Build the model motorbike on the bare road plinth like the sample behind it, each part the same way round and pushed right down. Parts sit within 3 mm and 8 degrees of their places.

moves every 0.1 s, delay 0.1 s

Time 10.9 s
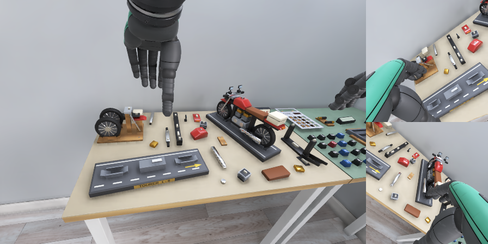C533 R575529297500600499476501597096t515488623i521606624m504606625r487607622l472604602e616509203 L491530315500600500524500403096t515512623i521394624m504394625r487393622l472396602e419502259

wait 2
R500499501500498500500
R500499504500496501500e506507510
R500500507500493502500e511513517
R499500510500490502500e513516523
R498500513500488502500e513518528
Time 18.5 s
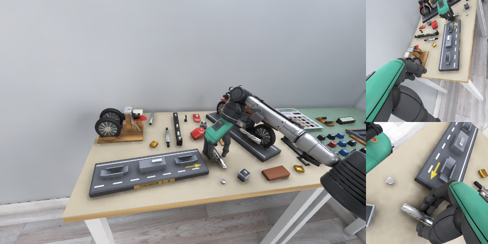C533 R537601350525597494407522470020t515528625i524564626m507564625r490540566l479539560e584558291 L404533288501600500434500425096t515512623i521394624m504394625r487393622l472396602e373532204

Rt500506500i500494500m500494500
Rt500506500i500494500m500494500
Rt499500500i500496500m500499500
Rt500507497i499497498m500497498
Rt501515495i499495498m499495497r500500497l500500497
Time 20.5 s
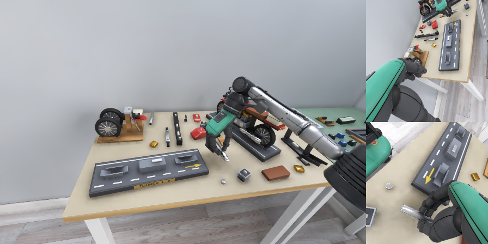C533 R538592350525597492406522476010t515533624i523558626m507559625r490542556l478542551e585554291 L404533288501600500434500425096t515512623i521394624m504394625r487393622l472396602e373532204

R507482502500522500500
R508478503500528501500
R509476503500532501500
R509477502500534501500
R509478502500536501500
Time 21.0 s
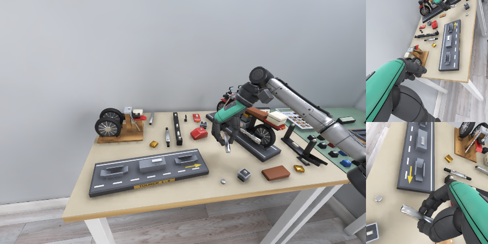C533 R542582351517597482405521523010t515533624i523558626m507559625r490543556l478542551e594552286 L404533288501600500434500425096t515512623i521394624m504394625r487393622l472396602e373532204

R509479502500536501500e521491486
R508479502501536501500e520490486
R508480502501536500500e517491487
R508480501500536500500
R507480501500536501500
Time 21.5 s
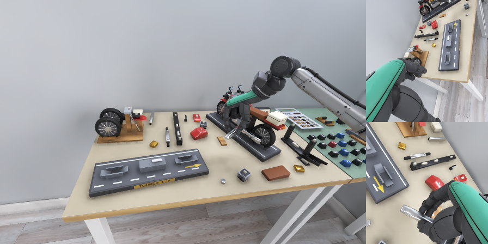C533 R546571352502597476441520578010t515533624i523558626m507559625r490543556l478542551e604547279 L404533288501600500434500425096t515512623i521394624m504394625r487393622l472396602e373532204

R507481501501536501500
R508481501501536500500
R508480501501536500500
R507480501501536500500
R507479501500536500500
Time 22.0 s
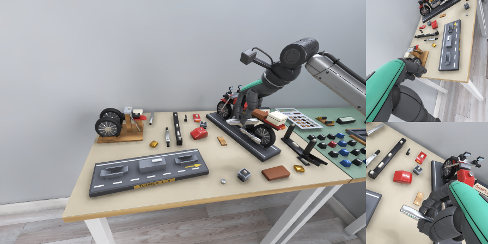C533 R549560353486598483503517598010t515533624i523558626m507559625r490543556l478542551e606544277 L404533288501600500434500425096t515512623i521394624m504394625r487393622l472396602e373532204

R507479500500536500500e493491508
R508478500501536500500e490490510
R508478501501535499500e487491512
R507478501500532499500e486488513
R506480500500528500500e487484511 Le500499500
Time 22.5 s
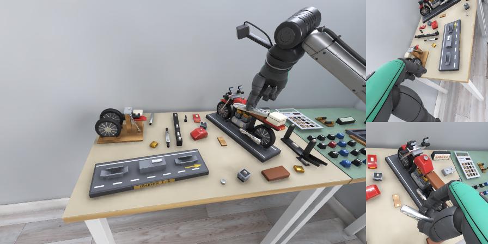C533 R554548353479598498566516573010t515533624i523558626m507559625r490543556l478542551e601538282 L405533287500600500434500425096t515512623i521394624m504394625r487393622l472396602e373531204

R505482500500521500500e492482506
R505485500500515500500e496480502
R503493500499508499500e497487501
hold
R500500500500500500500
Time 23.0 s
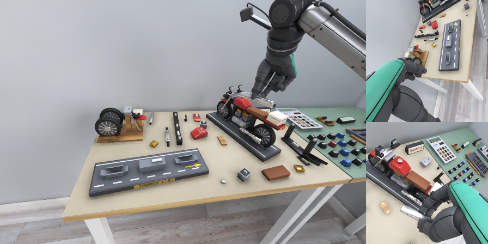C533 R555543354480598501579515559010t515533624i523558626m507559625r490543556l478542551e598531284 L404533288501600500434501425096t515512623i521394624m504394625r487393622l472396602e373532204

hold
hold
R500499500 B503499494
Rt503517495r499500500 B509496485
B517493474
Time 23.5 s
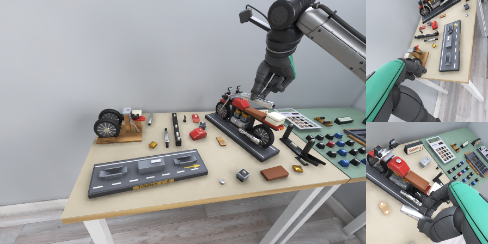C533 R555543354480598502579515559010t515533624i523558626m507559625r490543556l478542551e599532285 L404533288501600501434501425096t515512623i521394624m504394625r487393622l472396602e373532205

B523491464
B528489456
B531487449
B533485445
B535485442
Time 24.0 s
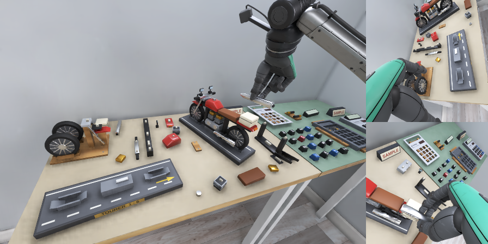C533 R555543354480598502579515559010t516533624i523558626m507558625r490543556l478542551e597531284 L404533288501600500434501425096t515512623i521394624m504394625r487393622l472396602e373532199

B535485442
B534485443
B532486448
B529488454
B524490461
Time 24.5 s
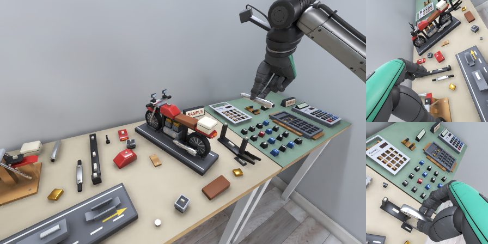C533 R555543354480598501579516559010t516533624i523558626m507558625r490543556l478542551e597531284 L404533288500600500434500425096t515512623i521394624m504394625r487393622l472396602e372532200

B518493470
B511496481
B505498492
hold
hold
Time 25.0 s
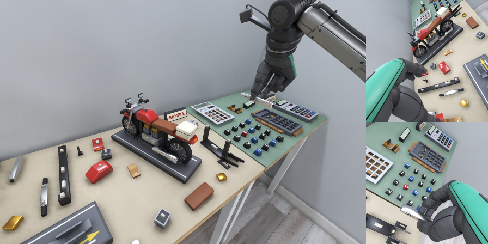C533 R555543354480598501579516559010t516533624i523558626m507558625r490543556l478542551e599531284 L404533288500600500434500425096t515512623i521394624m504394625r487393622l472396602e373532204

hold
hold
R500509500e504501497
R500519500e507501494
R500530500e509506493
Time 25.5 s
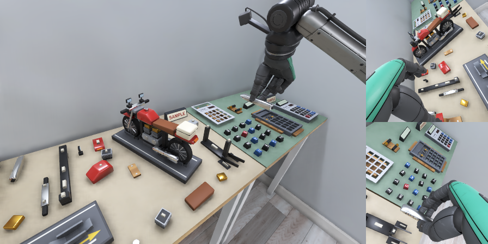C533 R555548354480598501579515559010t516533624i523558626m507558625r490543556l478542551e600532283 L404533288501600500434500425096t515512623i521394624m504394625r487393622l472396602e373532204

R499538500e509511493
R499547500499499501500t501517495i499491497m498491496e509515494
R499547501
R499544500
R499536500
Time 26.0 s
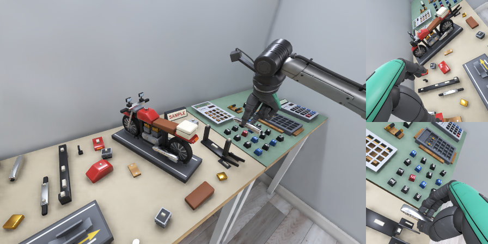C533 R554570354479598501578517560010t516533625i524558626m505558625r490543556l478542551e604538279 L405532287501600500434500425096t515512623i521394624m504394625r487393622l472396602e373531204

R500528499
R500521499t501517494m500492497
R500511500
hold
hold
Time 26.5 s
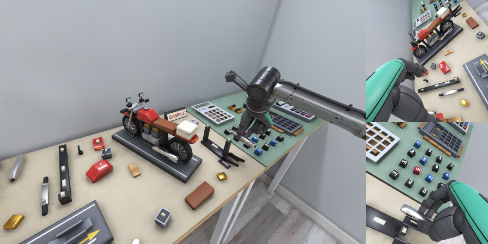C533 R554580354479598501578517560010t515533625i524558626m505558626r490543556l478542551e605541279 L405532287501600500434500425096t515512623i521394624m504394625r487393622l472396602e373532204

hold
hold
R500510500499499501500
R500521500
R500527500
R500528499
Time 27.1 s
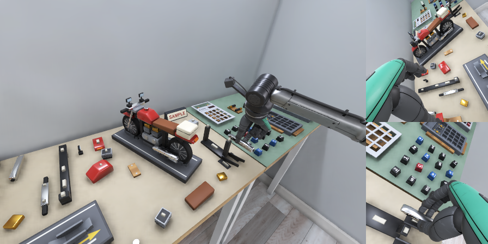C533 R554587354478598499578518560010t515533625i524558626m505558626r490543556l478542551e605543278 L405533287501600500434500425096t515512623i521394624m504394625r487393622l472396602e373531204

R500525499e500503499
R500520500
R500511500
hold
hold
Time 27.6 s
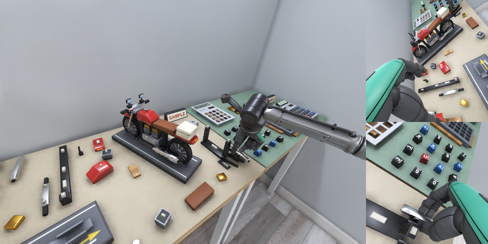C533 R554597354478597500578518560010t515533625i524558626m505558626r490543556l478542551e606545278 L404533288501600500434500425096t515512623i521394624m504394625r487393622l472396602e373532204

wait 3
R500499499
hold
hold
R500499500
hold
hold
R500501500499499500500
R500502500498499500500
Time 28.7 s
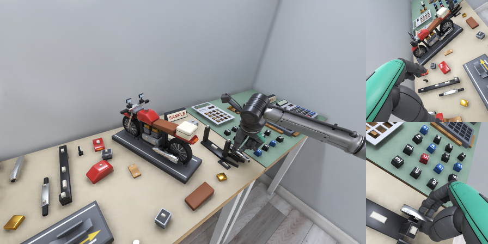C533 R554597354478597499577518561010t515533625i524558626m505558626r490543556l478542551e606545278 L404533288501600500434500425096t515512623i521394624m504394625r487393622l472396602e373532204

R500503500
R500503500
R500503500
R500503500t500516494i498491496m500492495
R501503500
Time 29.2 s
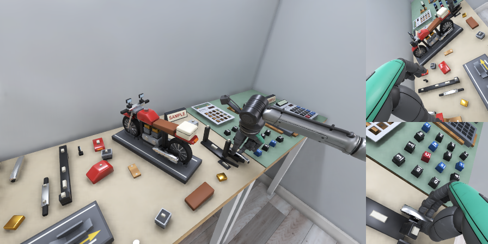C533 R554599354478597498577519561010t515533624i524557625m506558625r490543556l478542551e605546278 L404533288501600500434500425096t515512623i521394624m504394625r487393622l472396602e373532204

R501503500
hold
hold
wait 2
R500501499
hold
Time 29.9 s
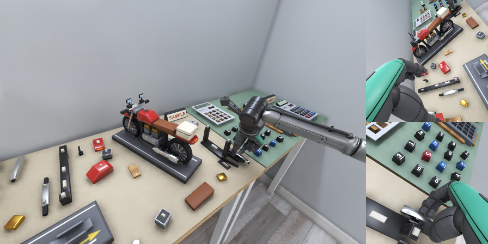C533 R554599354478597498577519561010t514533624i523557625m506558625r490543556l478542551e605546278 L404533288501600500434500425096t515512623i521394624m504394625r487393622l472396602e373532204

hold
hold
R500500500t502520493i499491497m500491496
Rt501516495i499493497m500493497
Rt500505499i499498499m500498499
Rt500499500i499501500m499500500
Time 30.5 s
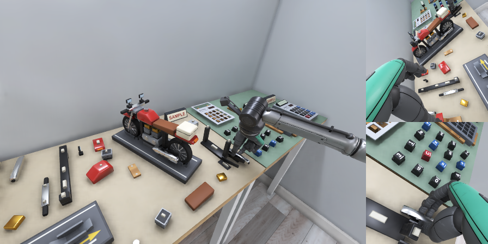C533 R554599354478597498577519561010t514533624i524557625m506558625r490543556l478542551e605546278 L404533288501600500434500425096t515512623i521394624m504394625r487393622l472396602e373532204

Rt500498500i500501500m500501500
R500500500t500498500i500502500m500502500
Rt500498500i500502500m500503500
Rt500496500i500506500m500505500r500499501l500499501
Rt500496500r500499502
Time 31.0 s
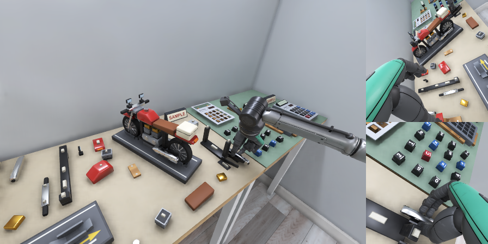C533 R554599354478597498577519561016t514529624i523560625m506561625r490543556l478542551e605546278 L404533288501600500434500425096t515512623i521394624m504394625r487393622l472396602e373532204

Rt501496500i500504500m500503500r500498506l500499504
Ri500502500r500499504l501498506
R500498500m500501500
R500491500t500501500r501498503l501500503
R500484499500499498500t500504500i500499500m501498500r500499505l501500503
